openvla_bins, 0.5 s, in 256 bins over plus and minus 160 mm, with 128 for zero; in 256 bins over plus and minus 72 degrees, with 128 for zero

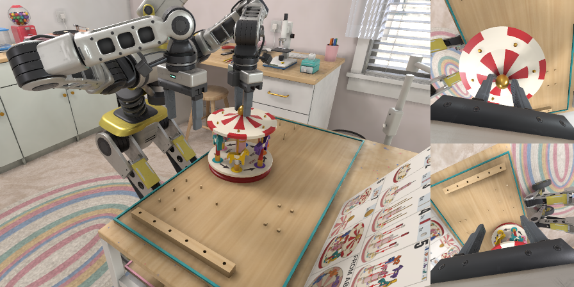R -73 -58 678, 0 87 50, -74 -33 58, 76. L 79 -99 834, -1 87 50, 43 45 -78, 39. Base. Camera 527, 0 -87 -50

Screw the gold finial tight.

128 128 128 128 128 128 177 128 128 128 128 92 107 90 128 128 128
